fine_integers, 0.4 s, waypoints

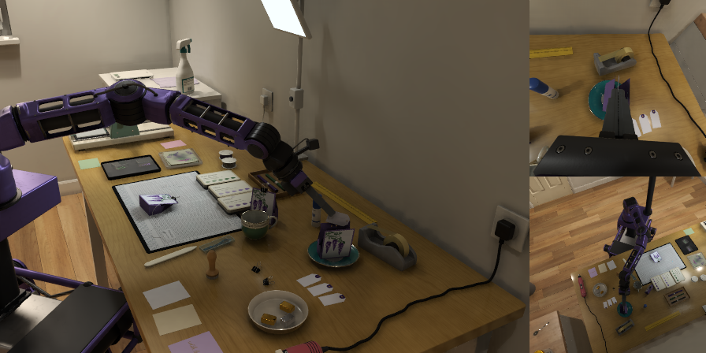R 809 254 138, 64 21 -74, 44 -89 14, 0. Camera 976 -808 710, -27 87 -41, 95 30 1
80932,25438,13839,-27942,-7412,-11264,0

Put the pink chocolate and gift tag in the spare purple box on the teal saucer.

81013,25306,12200,-27934,-7416,-11261,0
